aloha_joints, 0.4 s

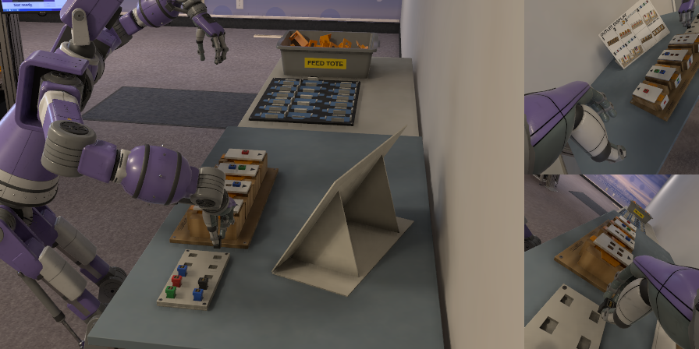R joints 105 81 -96 87 135 -63 -89, 433 -370 67, 3 10 -99, 23 97 11, 13, tips 15 34 124, 23 61 125, 6 61 125, -10 41 60. L joints 87 87 -29 108 109 -83 -16, 425 358 317, 0 0 -100, -77 64 0, 48, tips 15 -15 125, 24 -78 125, 6 -79 125, -10 -40 67. Torso joints 404. Base. Camera 441 -1828 843, 6 92 -39, 100 -7 0
[1.511, 1.515, -0.502, 1.878, 1.897, -1.450, -0.278, 0.50, 0.015, -0.015, 0.125, 0.024, -0.078, 0.125, 0.006, -0.079, 0.125, -0.010, -0.040, 0.067, 1.829, 1.419, -1.668, 1.527, 2.355, -1.092, -1.555, 0.13, 0.015, 0.034, 0.124, 0.023, 0.061, 0.125, 0.006, 0.061, 0.125, -0.010, 0.041, 0.060, 0.404, 0.000, 0.000, 0.000]

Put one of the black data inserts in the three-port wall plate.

[1.511, 1.514, -0.502, 1.878, 1.897, -1.450, -0.278, 0.50, 0.014, -0.015, 0.125, 0.024, -0.079, 0.125, 0.006, -0.079, 0.125, -0.010, -0.040, 0.067, 1.894, 1.444, -1.601, 1.597, 2.314, -1.163, -1.417, 0.00, 0.016, 0.044, 0.121, 0.023, 0.056, 0.123, 0.006, 0.057, 0.123, -0.010, 0.042, 0.057, 0.404, 0.000, 0.000, 0.000]
